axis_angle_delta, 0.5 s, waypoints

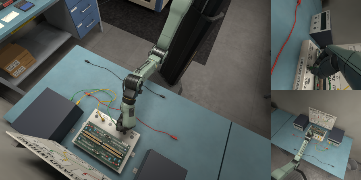R 694 359 74, 64 -8 -77, 12 99 0, 0, tips 22 44 149, 21 69 151, 9 54 76, -13 52 67. Base. Camera 717 510 816, -26 -36 -90, -86 51 4

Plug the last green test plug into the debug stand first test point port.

position: 0.5 -0.4 -1.6; rotation: -0.61 0.78 -0.08 1.1; thumb: 0.1 3.1 -1.3; index: 0.7 -3.3 -1.5; middle: 0.0 0.0 0.1; ring: 0.0 0.0 0.0
base: 0.0 0.0 0.0
